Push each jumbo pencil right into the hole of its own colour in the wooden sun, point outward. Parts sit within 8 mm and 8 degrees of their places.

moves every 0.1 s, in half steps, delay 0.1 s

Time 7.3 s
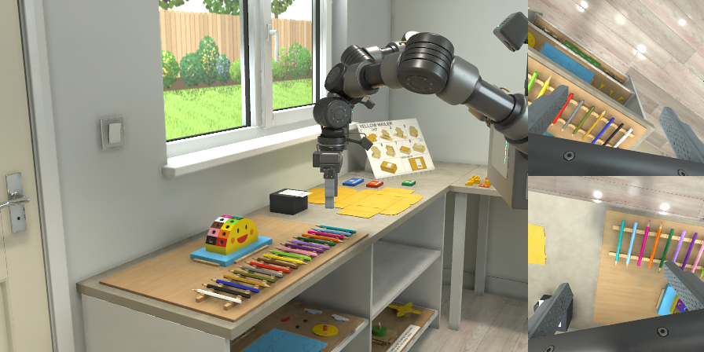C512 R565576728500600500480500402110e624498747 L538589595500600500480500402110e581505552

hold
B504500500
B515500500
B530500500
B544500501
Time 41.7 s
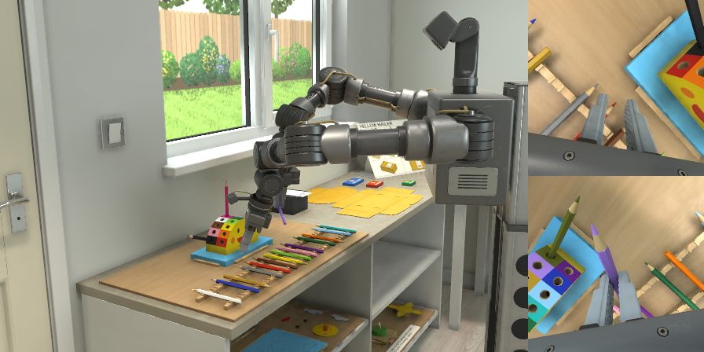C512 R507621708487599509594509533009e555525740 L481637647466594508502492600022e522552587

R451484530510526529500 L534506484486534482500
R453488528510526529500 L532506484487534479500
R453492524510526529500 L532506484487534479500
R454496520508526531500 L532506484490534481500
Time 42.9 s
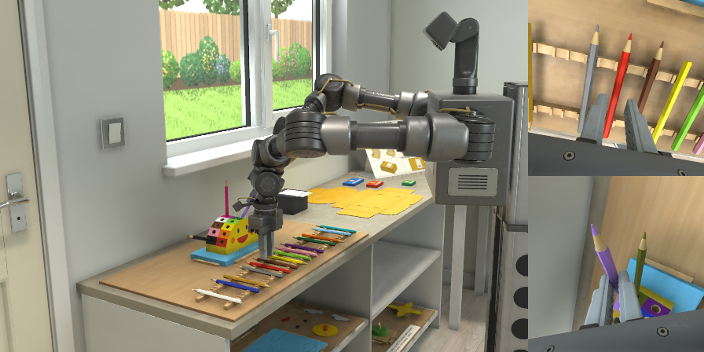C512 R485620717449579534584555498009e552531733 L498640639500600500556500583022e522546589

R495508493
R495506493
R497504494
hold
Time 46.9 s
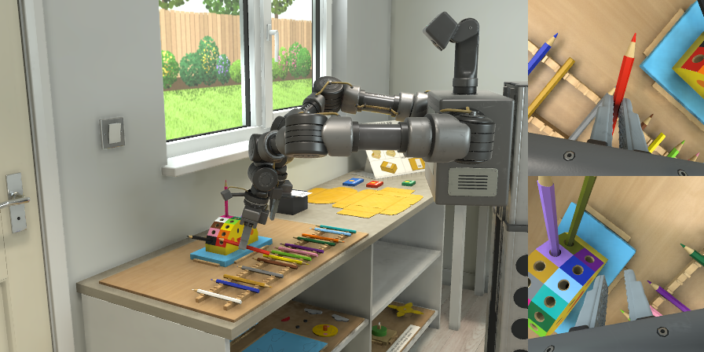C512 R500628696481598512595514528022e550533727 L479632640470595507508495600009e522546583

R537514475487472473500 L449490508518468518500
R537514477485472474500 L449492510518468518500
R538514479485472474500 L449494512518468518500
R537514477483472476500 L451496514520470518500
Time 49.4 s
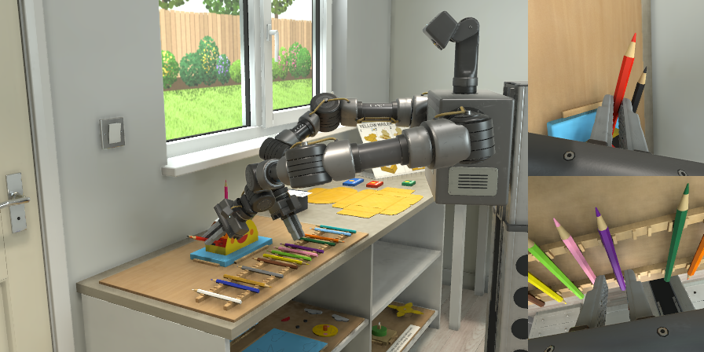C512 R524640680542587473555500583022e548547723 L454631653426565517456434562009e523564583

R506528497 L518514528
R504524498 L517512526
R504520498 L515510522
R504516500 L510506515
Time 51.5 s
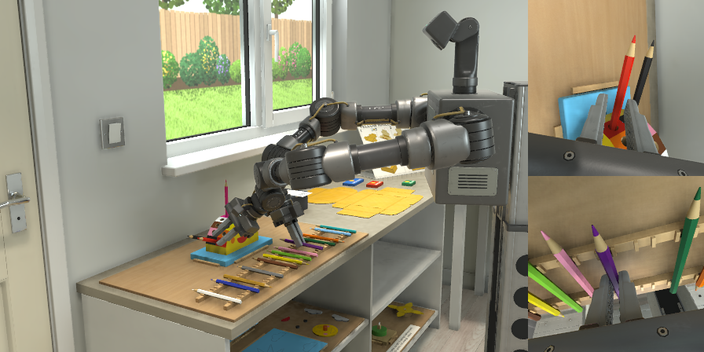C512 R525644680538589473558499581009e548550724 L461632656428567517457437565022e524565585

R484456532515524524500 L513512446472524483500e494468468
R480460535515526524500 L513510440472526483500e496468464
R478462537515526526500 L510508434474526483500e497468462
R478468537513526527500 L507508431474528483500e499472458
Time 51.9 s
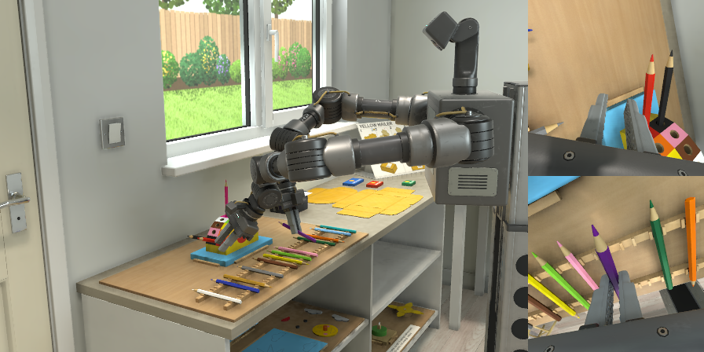C512 R522636687519596478571502570009e551542737 L464634645438577515464455582022e523559579

R478472537511526527500 L507508431474528483500e501478464
R477478539509526527500 L505508431476530483500e501476462
R475482541509526527500 L505510429478530483500
R475486541509526527500e516484530 L503508427480530482500
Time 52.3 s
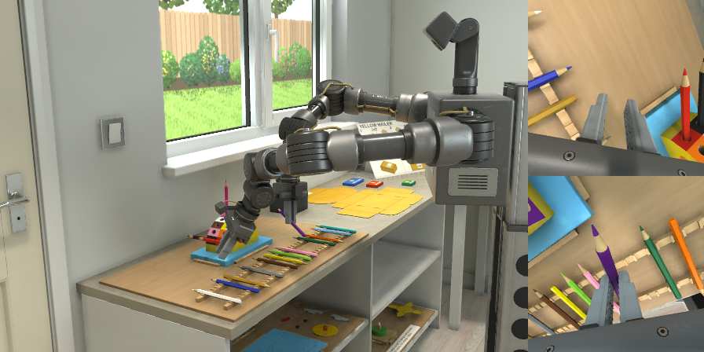C512 R517631694497599485581511557009e555536746 L465636632450586512478474594022e523554571

R475486539508528529500e513484525 L501506427480530482500
R474492537508526529500 L501506429482532484500
R475496539506526530500 L501510429482532482500
R472496538504526530500 L500506432482532482500
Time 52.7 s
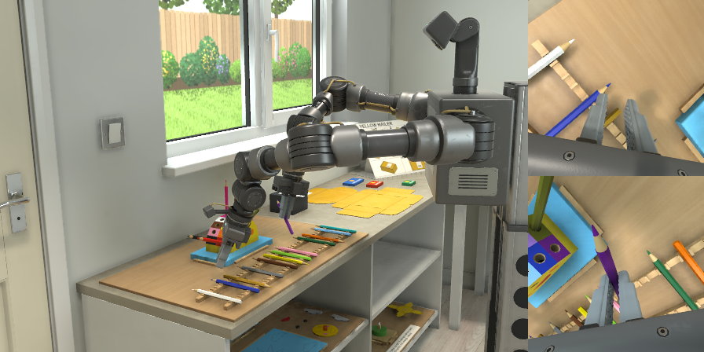C512 R512629702476597493587525543009e559533752 L466637617463592509497488599022e524550565

R474498537502526530500 L498506434484532482500
R474500535502526530500 L498506438486534482500
R474502533502524530500 L499506442486534482500
R475502529500524532500 L499504446488534481500
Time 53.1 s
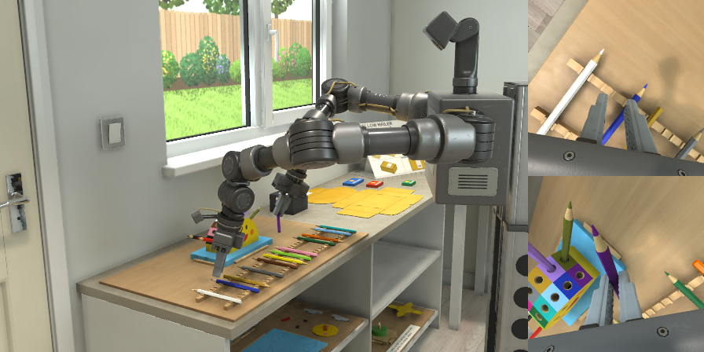C512 R506629709456590500586543527009e561535757 L465639604476597506519498598022e524548563

R477504529500524532500 L498504450490534481500
R477504527498524532500 L498504454490534481500
R477504523498522532500 L501504460490534481500
R478502519496522533500e498528500 L500504470492532481500
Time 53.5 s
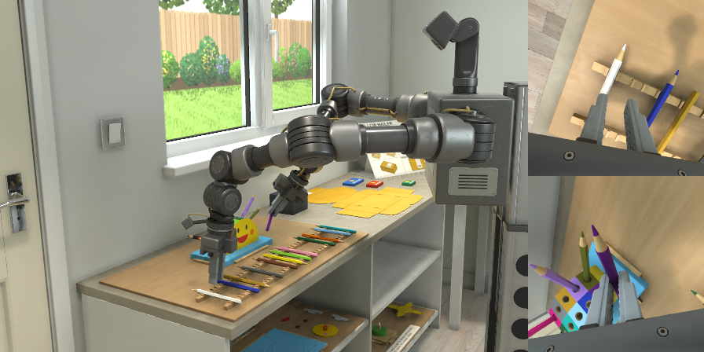C512 R502629715438578508578561513009e562540759 L465640594490599503541502591022e523547566

R480502517494520533500e494528501 L499502476494528483500
R483500510494518533500 L500500488497518490500
R487502506496514529500
R490502497498510518500
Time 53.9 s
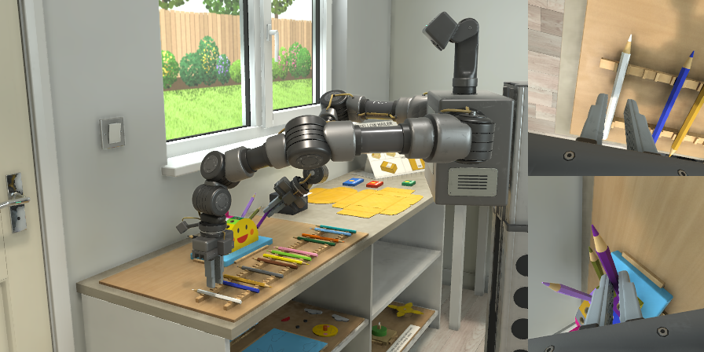C512 R498630718424563515564577501009e561546759 L465640591500600500556500583022e522549576

R489504491 L500500498500500500500
R490504487
R490506487
R495506489
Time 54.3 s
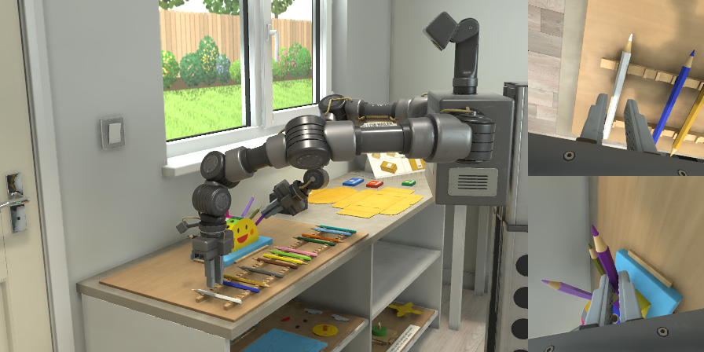C512 R496630716421559517559580499009e560550757 L465640590500600500556500583022e522549576

R495504493
R497502494
hold
hold
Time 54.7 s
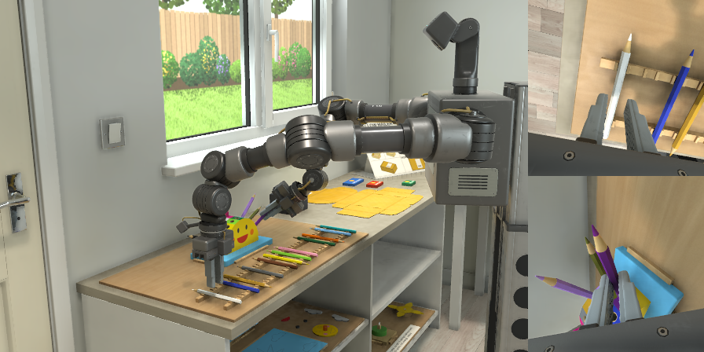C512 R495631715421559517560580499009e559550756 L465640590500600500556500583022e522549576

hold
hold
R495504493 L500512500
R490508485 L500526500
R483512476 L500532500
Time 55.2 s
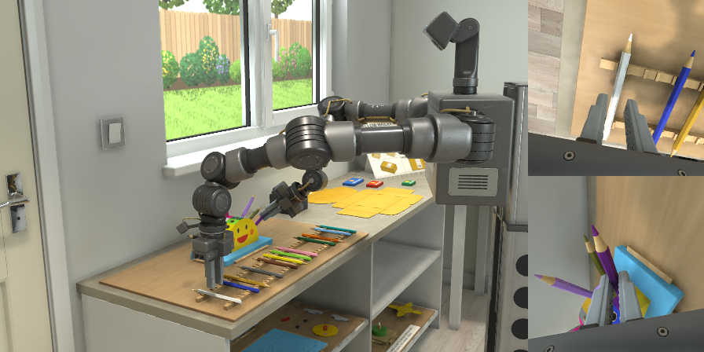C512 R494632714421559517559580499009e559551755 L465641590500600500556500583022e522549576

R480514472 L500530500
R483512474e486508471 L500526500
R487510479e489504475 L500520498
R490506487 L500514500
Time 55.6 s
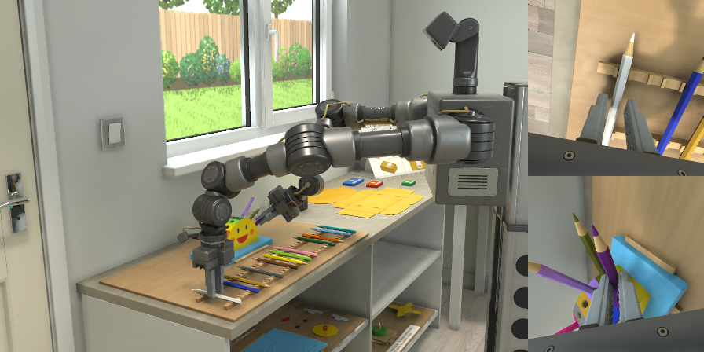C512 R491634709421559517560580499009e556553750 L465647590500600500556500583022e522553577

R495504493 L500510500
L498506500
hold
hold
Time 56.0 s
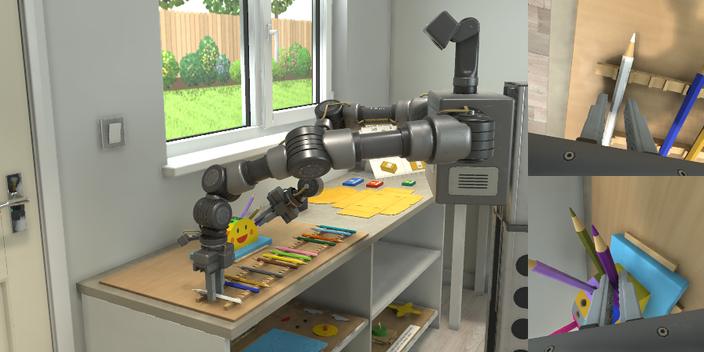C512 R491634708421558518559581499009e555553748 L465648590500600500556500583022e522555578

R498502498500498498513 L500500500500500500478
hold
L500502498
hold
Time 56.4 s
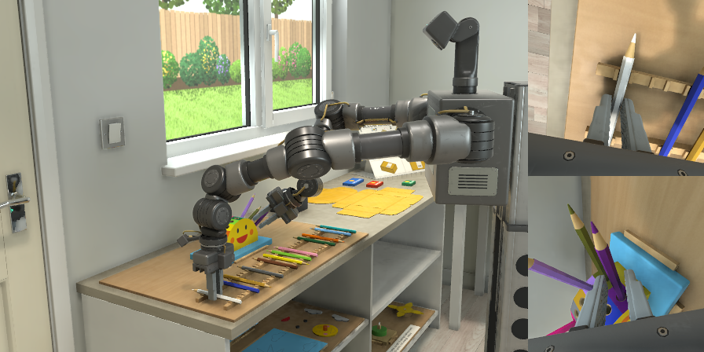C512 R490635708421559517560580499022e555553748 L465649590500600500556500583010e522555578

hold
hold
hold
R513490494 L500492500
R525484489 L500482502502500500500
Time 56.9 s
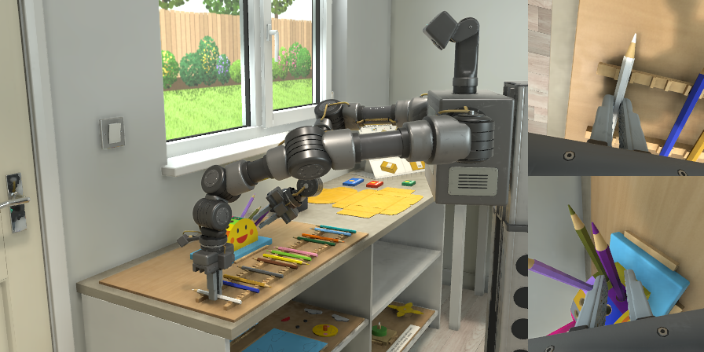C512 R490635708421559517560580499022e555553748 L465649590500600500556500583009e522555578

R534488480505496491500 L502470514511502505500
R537498473510490483500 L502460530522504511500
R540502465515484476500 L500452546530506516500
R542504463517482472500 L499446557534506518500
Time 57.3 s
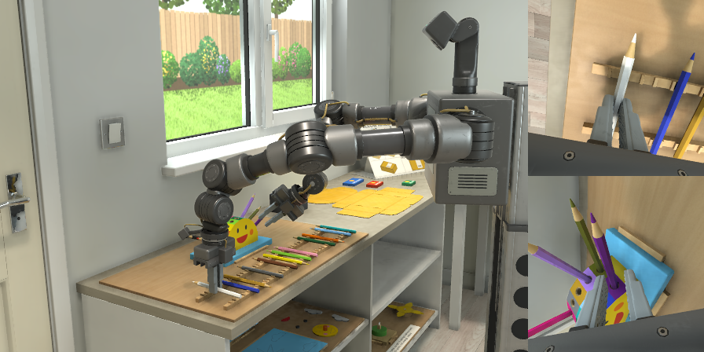C512 R496633705424563516564577504022e555553747 L465644593497600506557497582009e523550571

R542506463516480470500e483474462 L498446567537506520500
R540508463514480470500 L499444571537504520500
R536506463512478470500 L498446577535506520500
R532506462512476470500 L496448579535506520500
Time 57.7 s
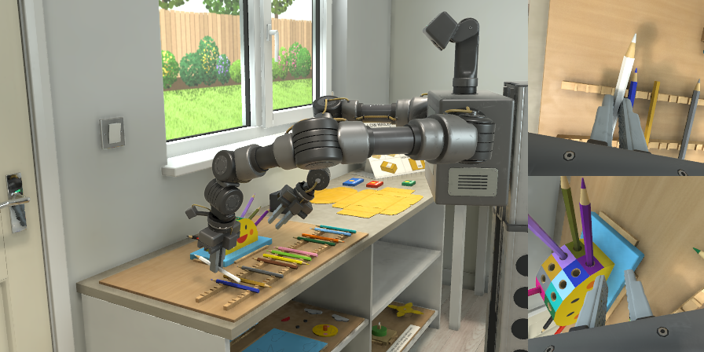C512 R504634697435575514576562521022e552548740 L465633605485594530561486578009e526547555

R528506464510476470500 L496450583535506520500
R528508464510476470500 L495452585535504520500
R526506465508474471500 L495452587535504522500
R524506465507474473500 L495456587535504522500
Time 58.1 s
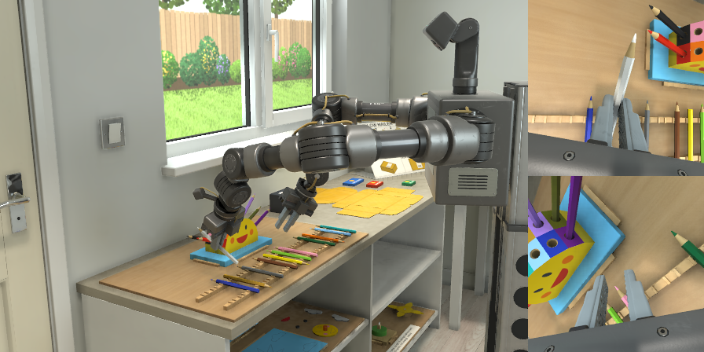C512 R510635690450586511582543538022e551546735 L464623622474582551566477571009e529549548

R520506465507474473500 L493456590535504522500
R520508465507474473500 L493460592535504522500
R516506468504472471500 L493462590533504522500
R514506470502472471500 L493464588533504522500
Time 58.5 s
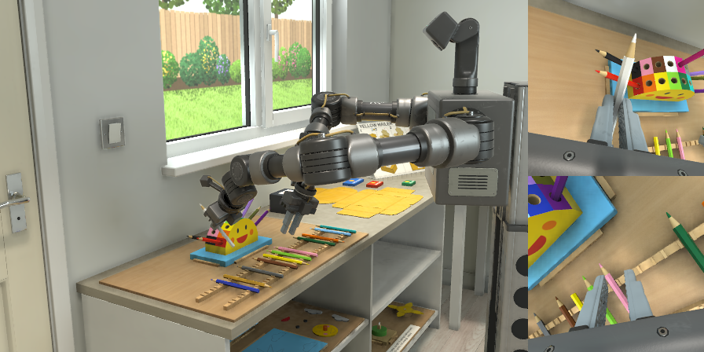C512 R515637683465593508580525555022e550545730 L463614639465563569572471563009e529555547

R514506470501472474500 L493466586533502524500
R514508470501472474500 L494470583535502524500
R511508472499472474500 L494474577535502524500
R509508473497472474500 L493476573533502524500
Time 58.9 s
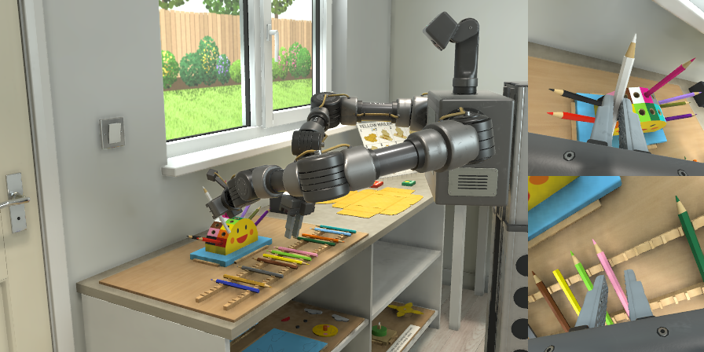C512 R518638677482598504571510570022e549545726 L461608656458540581578470555009e529565551

R509508477497472476500e496500470 L495482569533502522500
R508508481498476480500e496498470 L496484567533502522500
R505504489499486488500 L497488557533500524500
L496490549533498524500
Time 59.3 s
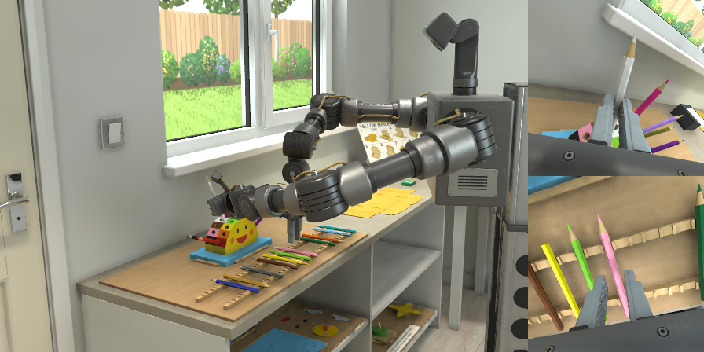C512 R519640672498600501558501582022e548545720 L460604670456514588583470547009e529578561

L497498541531500522500
L498500532527500519500
L500508518518500512500
L503512508
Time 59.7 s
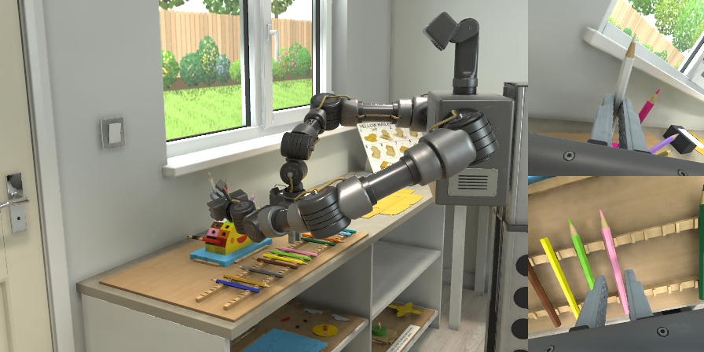C512 R519640672500600500556500583022e548545719 L459603679455489589588474541009e532590573

L504514503
L504514503
R500500500 L502514504
L502512504
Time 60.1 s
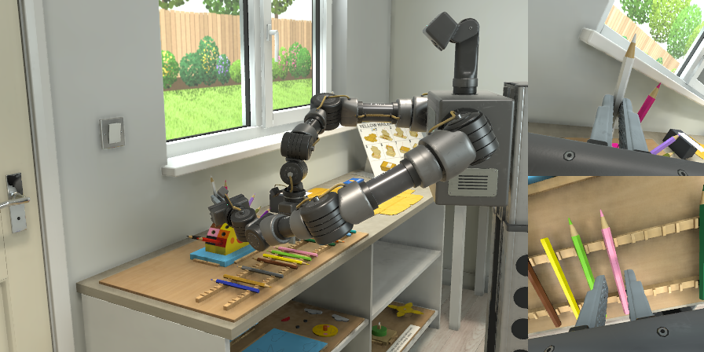C512 R519640672500600500556500583022e548545719 L460605680455485588588475540009e533594576

hold
hold
hold
R500514500 L502512504
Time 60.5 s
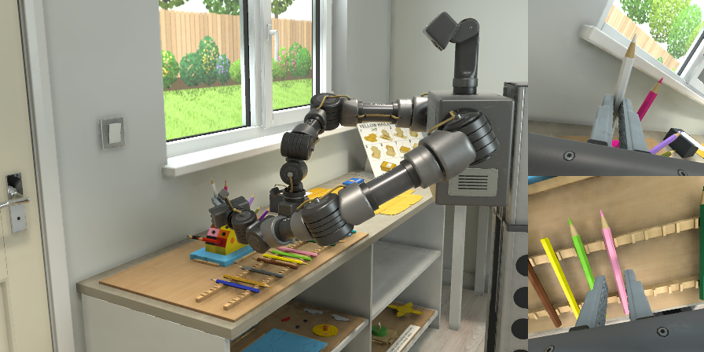C512 R519640672500600500556500583022e548545719 L460606680455485588588475540009e534595577

R500526502 L505522505498498498500
R500532502 L505530507
R500528502 L507534507
R500524500500498500500 L507534507
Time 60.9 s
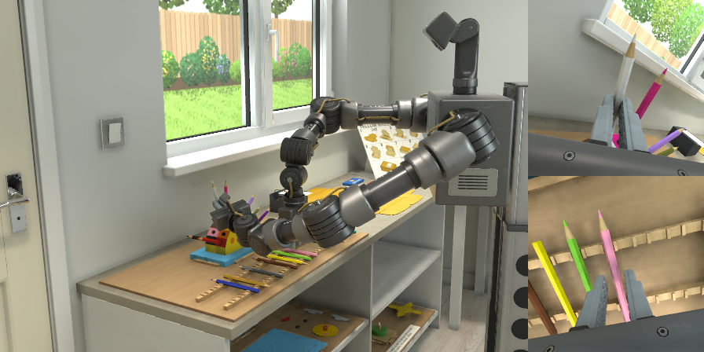C512 R519644672500600500556500583022e548548719 L460610681454485588588475541009e535596578

R500522500 L505528507
R500516500 L503518506
R500510500 L502512502
hold
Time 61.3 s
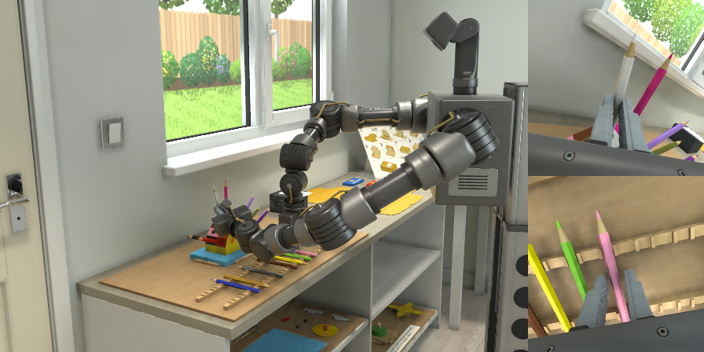C512 R519648672500600500555500583022e548551718 L461614682454485588588475541009e536599581

hold
R500500500500500500478 L502510502498502498513
R500502500
hold
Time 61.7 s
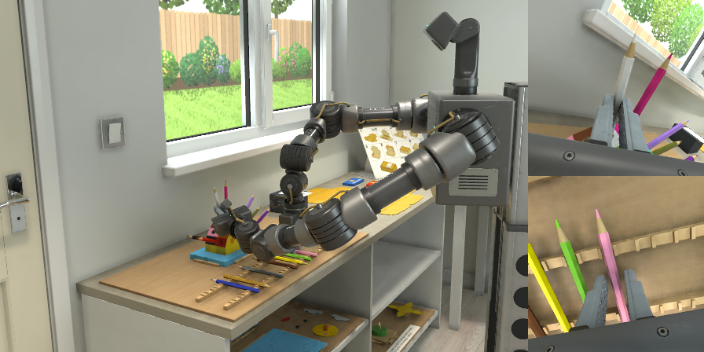C512 R520649672500600500555500583016e548552718 L461615682455485588588475541014e536599581

L498498502500500500500
hold
L500498500
hold
hold
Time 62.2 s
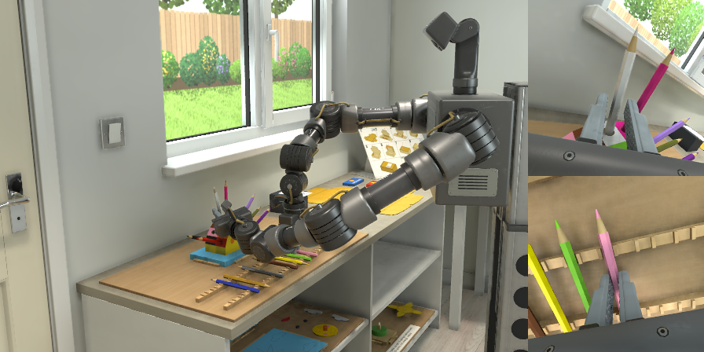C512 R519649672500600500555500583009e548552718 L461615683455485588588475541022e536599582

hold
R500492500 L508500485
R498482500 L514500470498500498500
R492470499501490508500 L515504462489498493500
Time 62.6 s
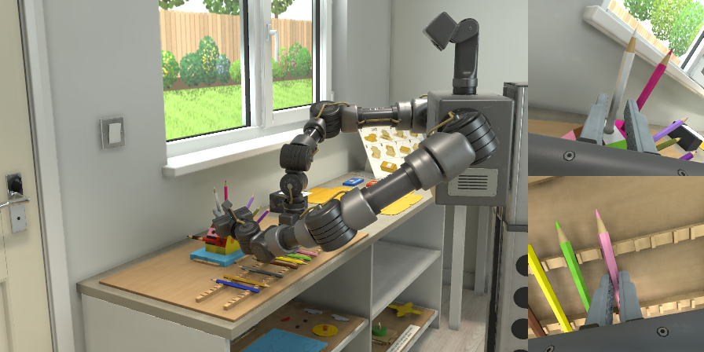C512 R519648672500600500555500583009e548551718 L462615681455486588588475541022e536599580

R486462500502480516500 L515506462480498486500
R476456499503472522500 L519512457471496481500e482444422
R464450499503470524500 L522516449467496480500
R453446496505468526500 L523520439465496480500
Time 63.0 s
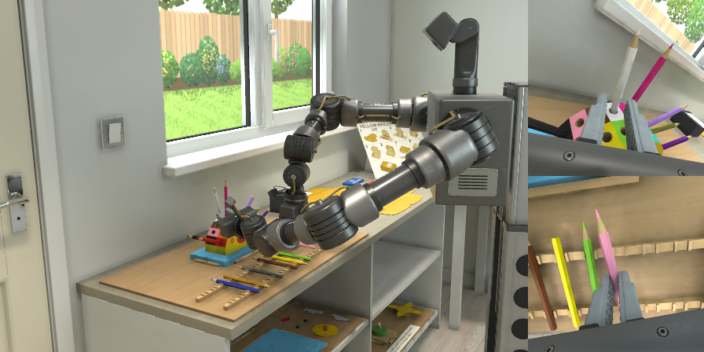C512 R516640672489599501543504590009e548545720 L466617673452503588584473547022e534593566

R443444493505468526500 L524524433465494478500
R434444488507468525500 L525524428465494478500
R430444489509470525500 L527524428465494478500
R424444487511470525500 L527526424465496478500
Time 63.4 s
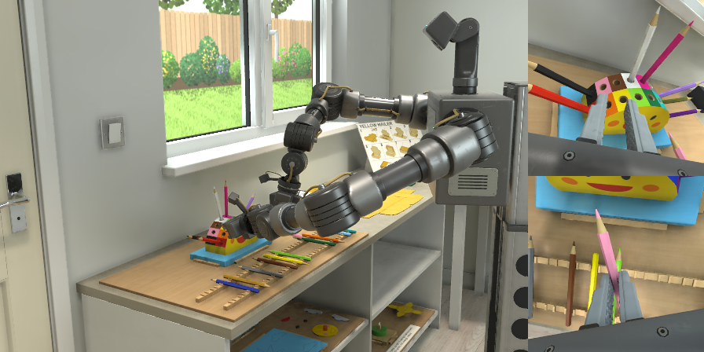C512 R504629670472596501521505598009e548537719 L470622659451530582578473557022e533582552

R420446486513470525500 L527528422467494478500
R416450486513470527500e504470465 L526530420467494478500
R413454485513470527500 L527530422465494478500
R414458487515472526500 L525528422465494478500
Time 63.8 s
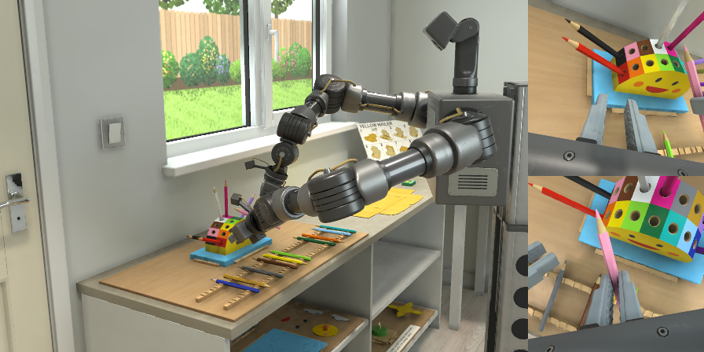C512 R488619667456590502500498600009e549531713 L476627644454554570571476566022e534571542

R413462485517472526500 L525528424465494476500
R413468485519474526500e498514466 L521528427465492476500e490450497
R415476484519474526500e495532472 L520526431465492478500e487452510
R420486486519474526500e493540473 L518526437465492478500
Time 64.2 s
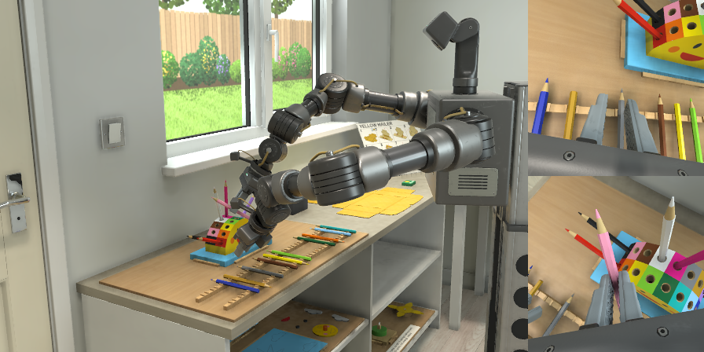C512 R471612664441581502483485597009e549530705 L480633628461576552565482574022e534562538

R424492489521474526500e495542476 L519524441465494478500
R430502489523476525500e495554476 L516522448465492478500
R436512488523478525500e495564478 L514522454465492478500
R444526491523478525500e496566484 L510518467467492480500
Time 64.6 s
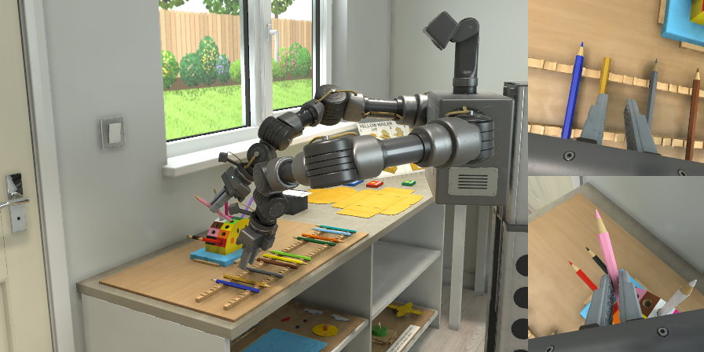C512 R456610661428570502470466589009e548538700 L484637617470590531559492580022e531555542

R453534494523480525500e499568490 L505512477470494484500
R465536496521484522500e501560490 L503506490480496488500
R480536499516488516500e502554498
R494526503509492511500e501538510
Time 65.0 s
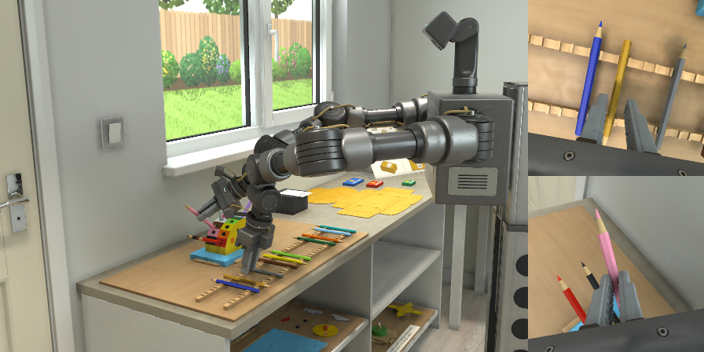C512 R447616660418557502466449579009e548551696 L485640612479597514555500583022e527551552

R503518508e499520520
R507512511500500502500e498510518
R509514511
R507506509
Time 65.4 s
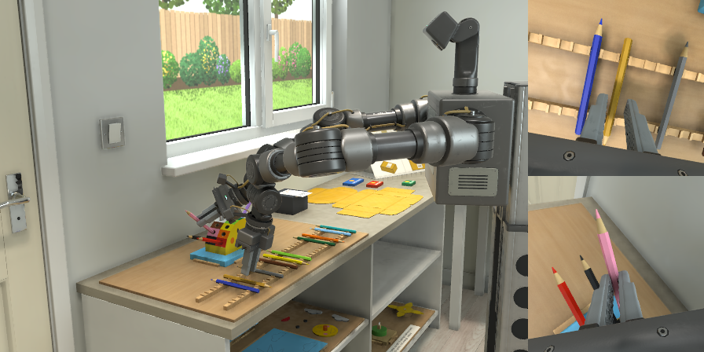C512 R447620662416554502467445576009e548556699 L485640612479597514555500583022e527551552

R507508507
hold
hold
R500502502500500498500
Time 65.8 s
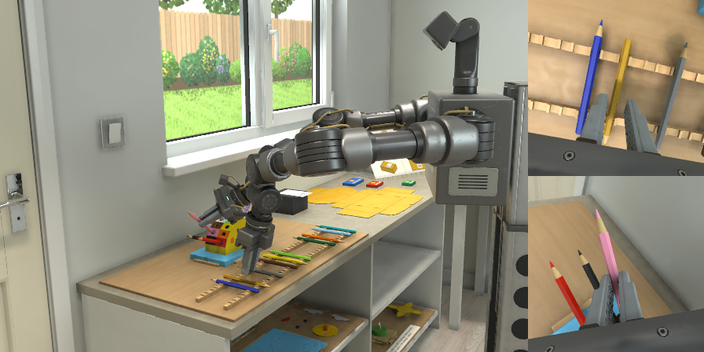C512 R448621663416554502467445576009e548556701 L485640612479597514555500583022e527551552

hold
hold
R505508507 L500512500
R510514515 L498526502
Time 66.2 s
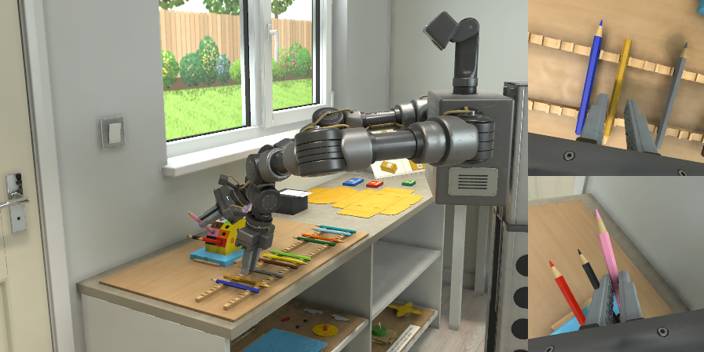C512 R448621663416555502466445576009e548556701 L485640612479597514555500583022e527551552

R513520521 L496532502
R515522522 L496528502
R515522522 L498524502500502502500
R512520519 L498520500
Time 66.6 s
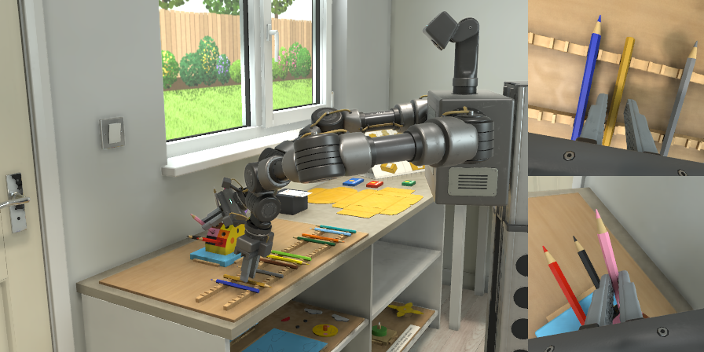C512 R451624666416555502466445576009e547556706 L485646613479597514555500583022e527554554

R508512513 L498514500
R505508507 L498510502
R503506506 L500506502
hold
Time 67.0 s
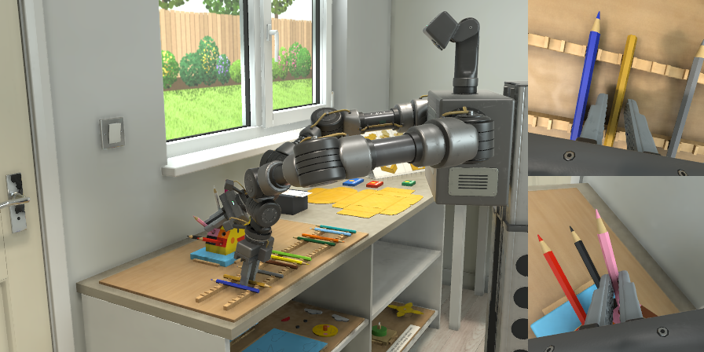C512 R452626668416555502466445576009e547557709 L484648613478597515556500583022e527556554

hold
R500506504500500500513 L500500500500500500478
hold
hold
hold
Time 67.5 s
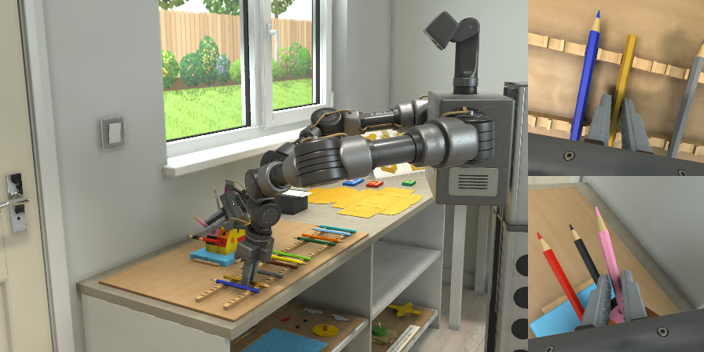C512 R452627669416555502466445576021e547557709 L484649613478596515556500583010e527557554

R500498500
hold
hold
hold
R512488499 L500492502
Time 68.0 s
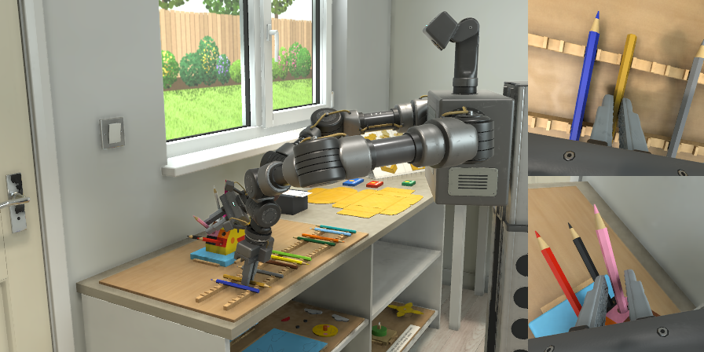C512 R452627669416555502466445576022e548557709 L484649613478596515556500583009e527557554

R526478497500500498500 L502482502500498500500
R536472500491504491500 L507470507506488499500
R543474505482506484500 L514462514514478498500
R548474512477510477500 L517456524518470498500
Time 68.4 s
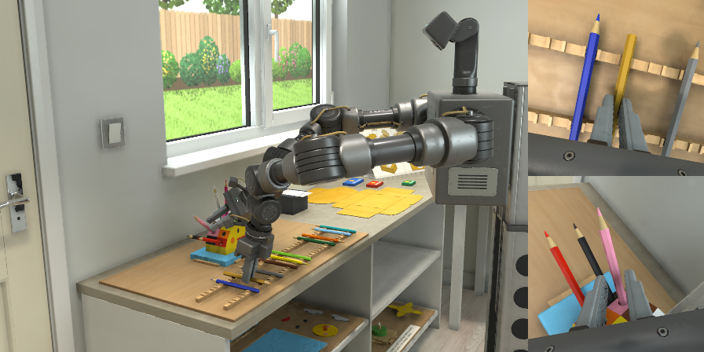C512 R456624668418556502466447578022e547553712 L485646613478596515554499584009e527555553

R557476517474512473500 L518454534520466496500
R561478523474512471500 L518452544522464495500
R566484528474514471500 L516452548521464493500
R568490532476516469500 L517454554523466493500
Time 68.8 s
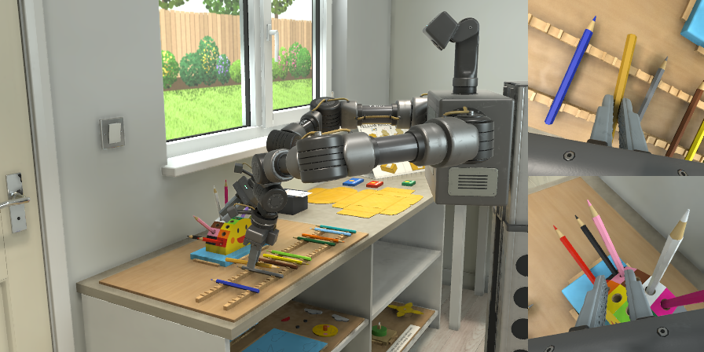C512 R467619671428569497464467587022e548548723 L488637619476594523533486593009e528553550

R571494534476516469500 L516454561523466493500
R573498537478516468500 L514456567523466491500
R577502539478518468500 L511456571523466491500
R578506543480518468500e517492554 L509458575523468491500e491490537
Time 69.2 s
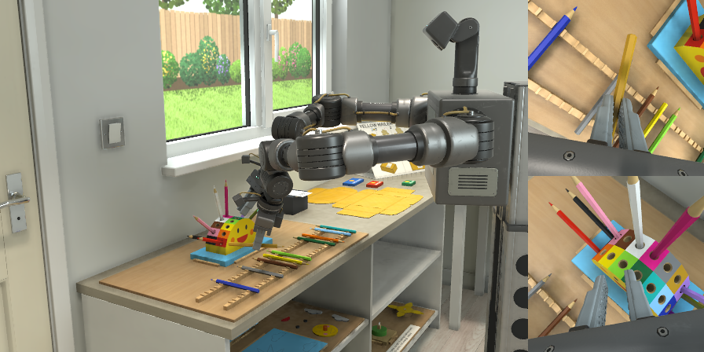C512 R481617677443581491470489595022e551545735 L491627631474591532509470595009e527552552

R578510545480520468500 L510458577523468489500
R578512545482520466500 L508458582523468489500
R580516546484520466500 L506462584525466487500
R581518548486520466500 L502464584525468487500
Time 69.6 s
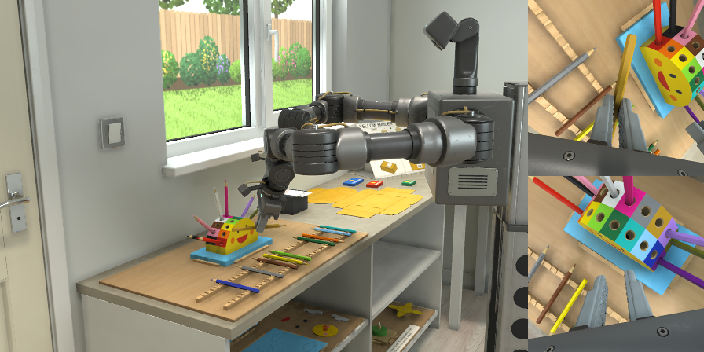C512 R496618686459590486482507598022e555545747 L493619646473588540486456589009e525551560

R581522548486520466500 L500466585525468487500
R579524549488522465500 L501468587525470487500
R579526549490522465500 L501472587524470485500
R577526549492522465500 L497474585524470485500
